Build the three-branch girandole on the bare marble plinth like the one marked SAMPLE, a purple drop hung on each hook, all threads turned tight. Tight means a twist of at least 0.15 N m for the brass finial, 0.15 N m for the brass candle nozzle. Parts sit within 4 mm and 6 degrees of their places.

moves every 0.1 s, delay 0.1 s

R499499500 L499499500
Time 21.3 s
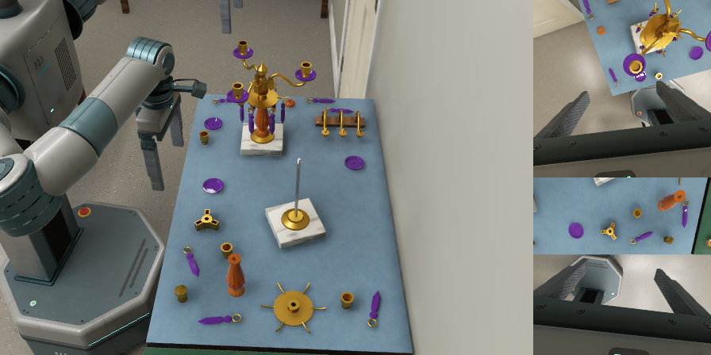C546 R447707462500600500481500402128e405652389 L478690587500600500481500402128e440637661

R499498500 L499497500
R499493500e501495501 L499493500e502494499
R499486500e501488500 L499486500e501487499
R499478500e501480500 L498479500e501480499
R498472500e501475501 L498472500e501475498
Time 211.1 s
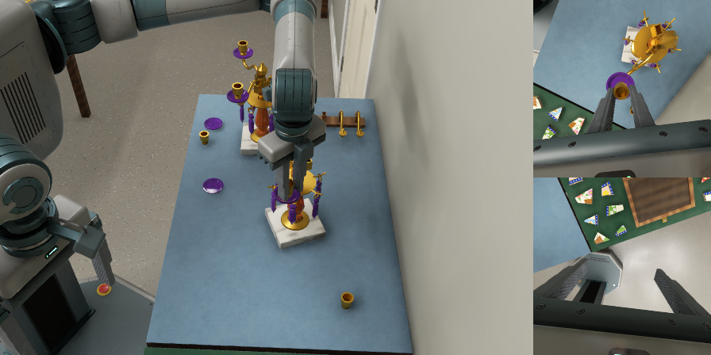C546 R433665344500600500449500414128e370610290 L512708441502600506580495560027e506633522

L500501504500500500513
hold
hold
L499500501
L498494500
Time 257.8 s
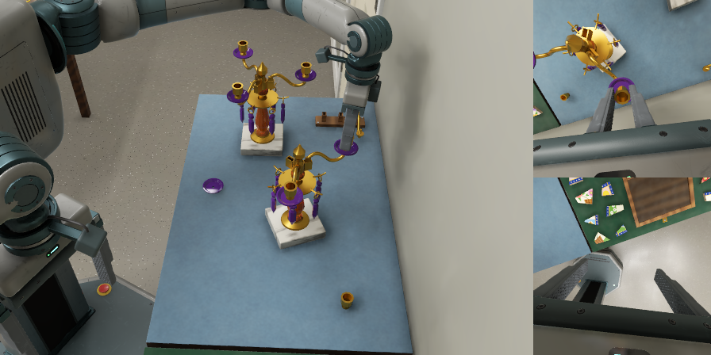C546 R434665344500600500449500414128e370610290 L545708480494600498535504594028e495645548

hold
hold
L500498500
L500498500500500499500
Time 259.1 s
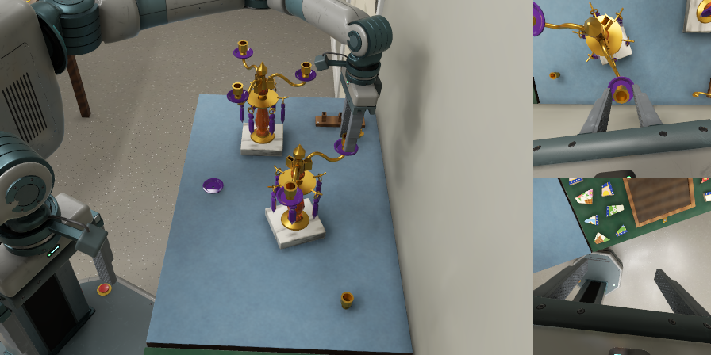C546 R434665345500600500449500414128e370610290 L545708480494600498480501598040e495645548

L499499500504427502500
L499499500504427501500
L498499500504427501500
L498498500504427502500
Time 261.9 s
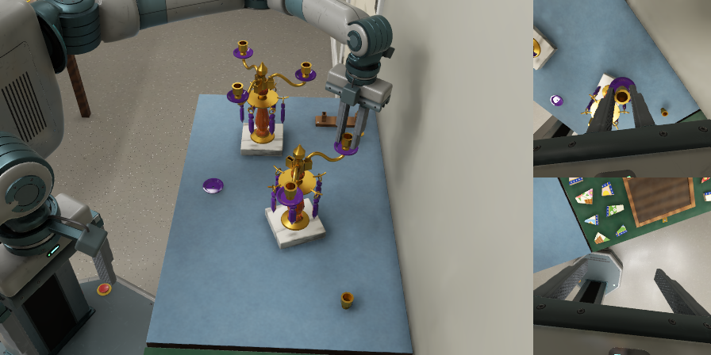C546 R434665345500600500449500414128e370610290 L546708480495600498575503434027e495645548

L498499500496575498500
L498499500496575498500
L498499500496575498500
L498499500496575498500
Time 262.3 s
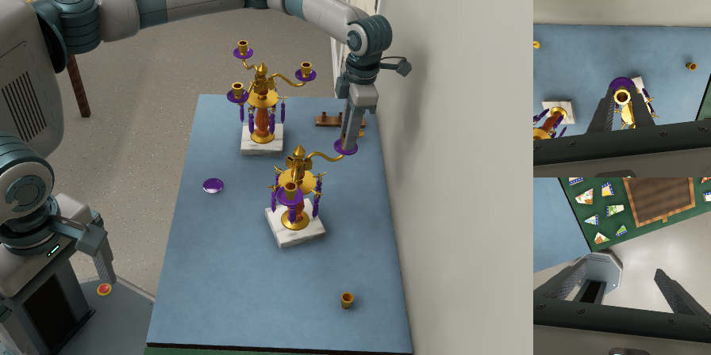C546 R434665345500600500449500414128e370610290 L546708480495600498500498400027e495645548

L498499500496576498500e502499497
L498499500496576498500
L498499500496576498500
L499499500496575498500
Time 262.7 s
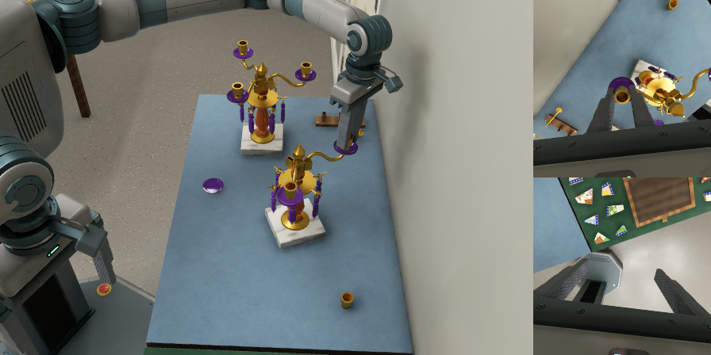C546 R434665345500600500449500414128e370610290 L545708480494600497424494435027e495645548

L499499500496575498500
L499499500496575498500e502498497
L499498500496575498500
L499498500496575497500
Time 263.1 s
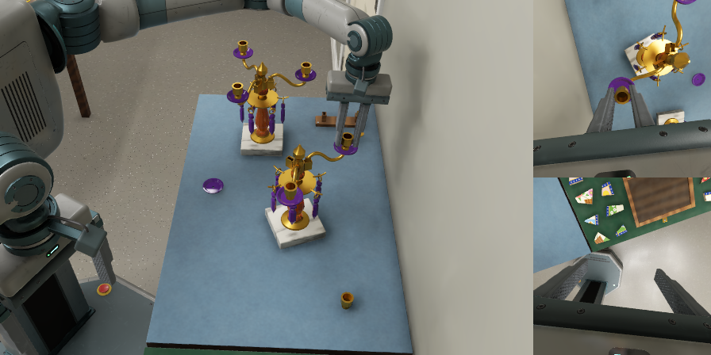C546 R434665345500600500449500414128e370610290 L545708480494600497401494515027e495645548

L499498500496574497500
L500498501497564498500
L500499501497554499500
L499499501498546499500
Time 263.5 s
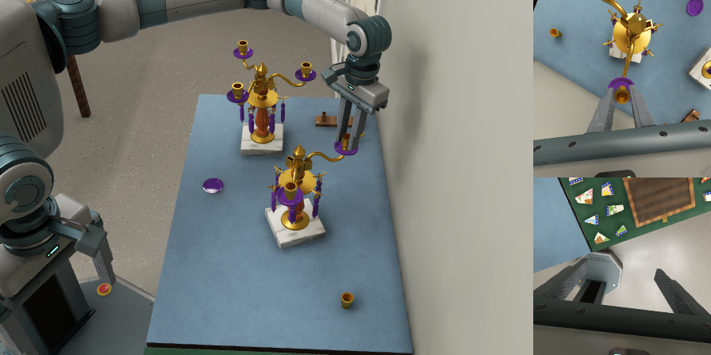C546 R434665344500600500449500414128e370610290 L545708480494600498443499582028e495645548

L498499501498542499500e502499497
L498499500498541499500
L498499500498538499500
L498499500498528499500
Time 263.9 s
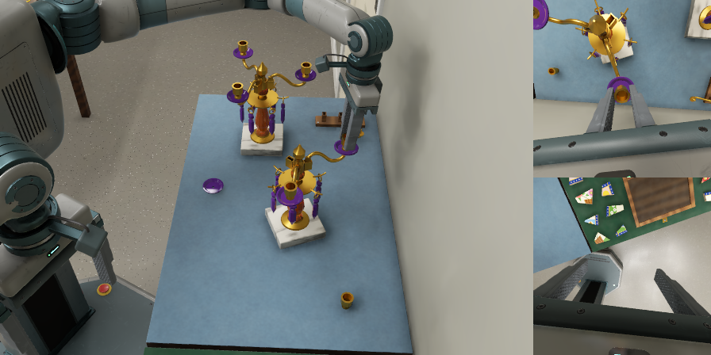C546 R434665345500600500449500414128e370610290 L546708480494600498489501599028e495645548

L498499500499516499500
hold
hold
hold
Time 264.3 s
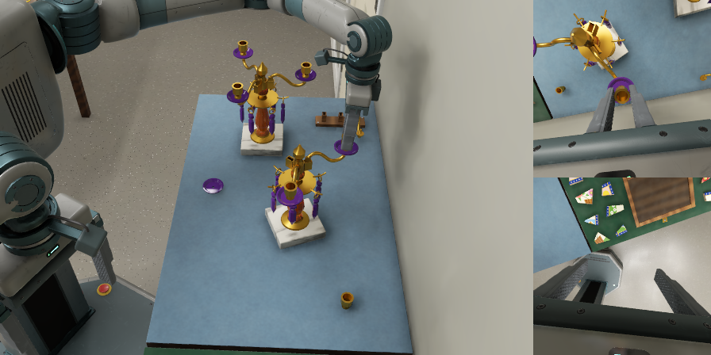C546 R434665345500600500449500414128e370610290 L545708480494600498514503599028e495645548

hold
L499499500499507500500
L499499500499514500500
L499499500499519500500
L499499500499520499500
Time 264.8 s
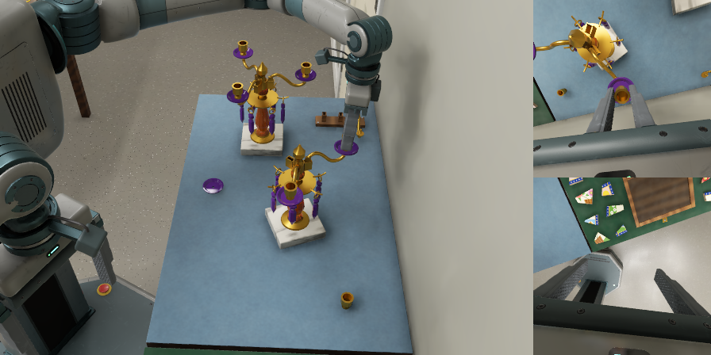C546 R434665345500600500449500414128e370610290 L545708480494600498520503598028e495645548

L498499501499515499500
hold
L498498501500504500500
hold
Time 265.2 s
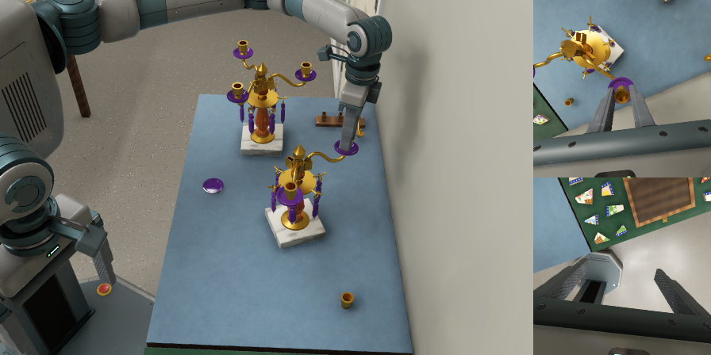C546 R434665344500600500449500414128e370610290 L545708480495600498537504593028e495645548

hold
L499499500
L499499500500501500512
hold
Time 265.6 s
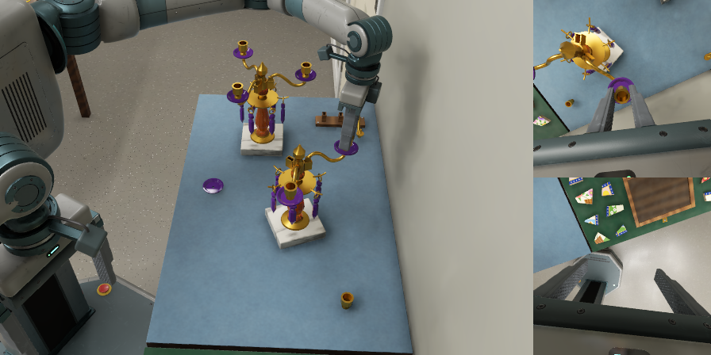C546 R434665344500600500449500414128e370610290 L545708480494600498537504593028e495645548

hold
hold
L499493500
L498483500
L499473503500497500500e500489501
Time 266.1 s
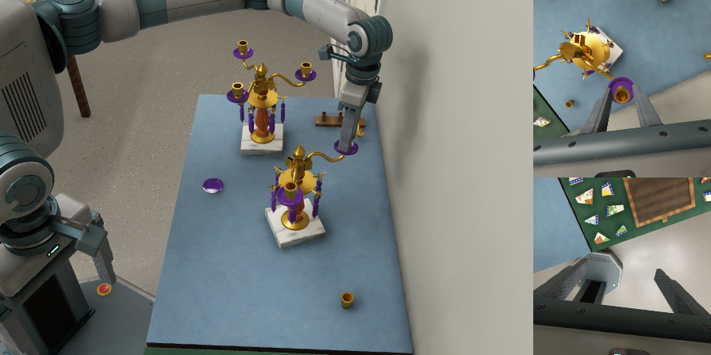C546 R434665345500600500449500414128e370610290 L545708480494600498538504592040e495645548

L499469508500493500500
L500470522499486500500
L502474540499477499500
L505484558498468499500
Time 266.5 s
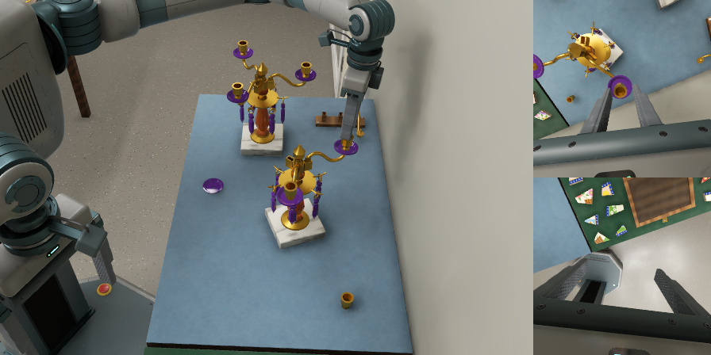C546 R434665344500600500449500414128e370610290 L546699483494600497532504595040e495641549

L508496570498461499500
L510510574498456499500
L511522574498452499500
L513531571499450498500
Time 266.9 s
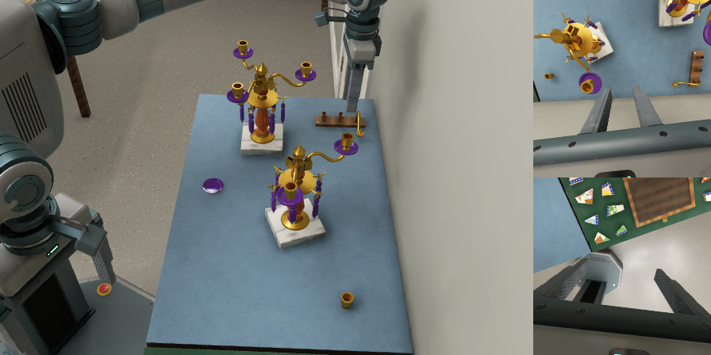C546 R434665345500600500449500414128e370610290 L548697503497600493492507599040e485640562

L516537569499449498500
L519541566499449497500
L521544565500449497500e486501513
L522546564500450497500
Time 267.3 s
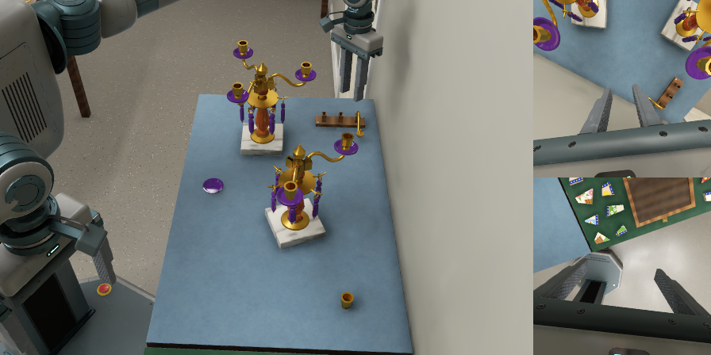C546 R434665345500600500449500414128e370610290 L554708526503600491439509579040e476641572

L523547563501452497500
L523548560501455497500
L522548557501460497500
L520548551501468498500
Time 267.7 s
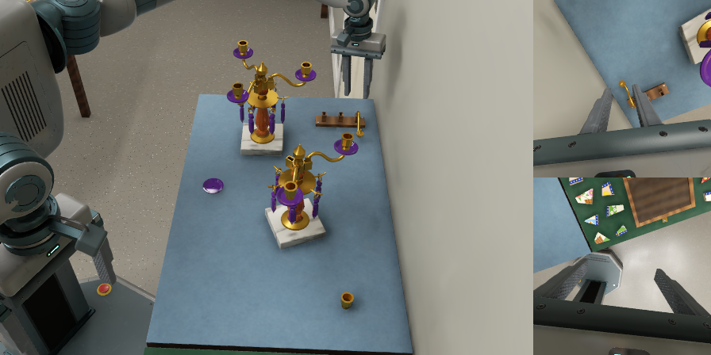C546 R434665345500600500449500414128e370610290 L562724547509599495407511534040e474643573

L517548545501479498500
L513546533501489499500
L508544522
L504535511501499499500
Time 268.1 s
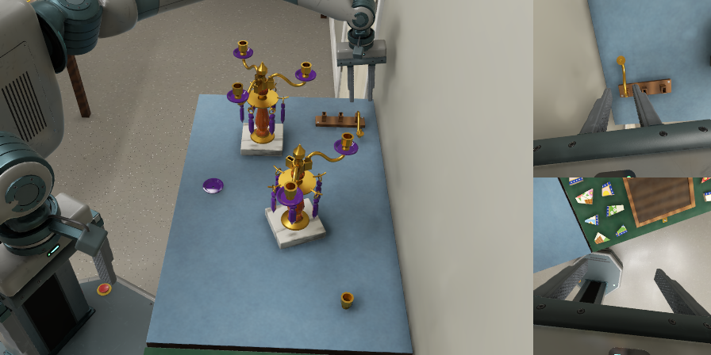C546 R434665345500600500449500414128e370610290 L568741563512599499401512505040e478649569

L501521504
hold
hold
hold
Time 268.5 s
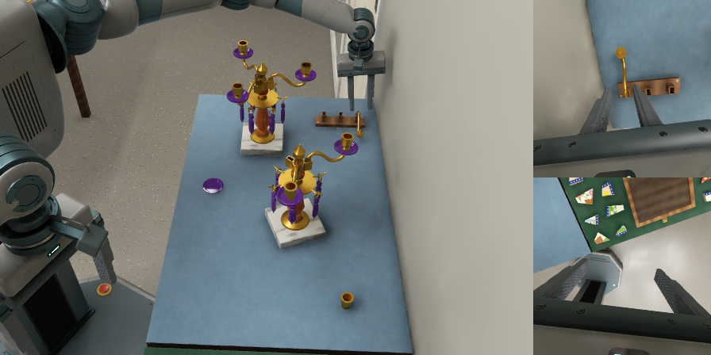C546 R434665345500600500449500414128e370610290 L570750566512599499401512504040e481653566

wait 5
L498498499
hold
L499498499
L499498499
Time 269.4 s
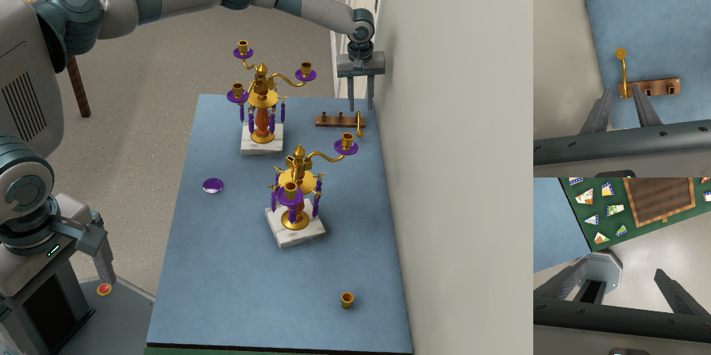C546 R434665345500600500449500414128e370610290 L570750566513599500401513505040e481653566

hold
L499500499500500500488
L498511499
L498523499500501500500
L498529499
L499526499
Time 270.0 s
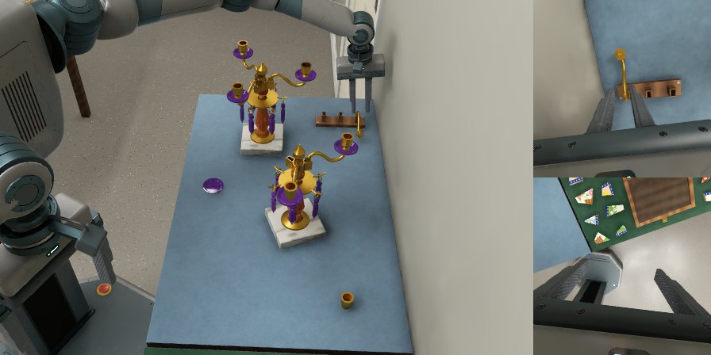C546 R434665345500600500449500414128e370610290 L570753566512599500401512505028e482655564

L498516500
hold
L498501500
hold
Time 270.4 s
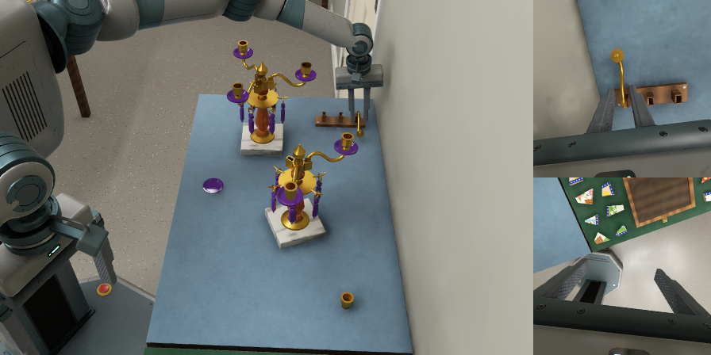C546 R434665345500600500449500414128e370610290 L570760566512599499401512505028e483659562

hold
hold
L499498499500500500472
hold
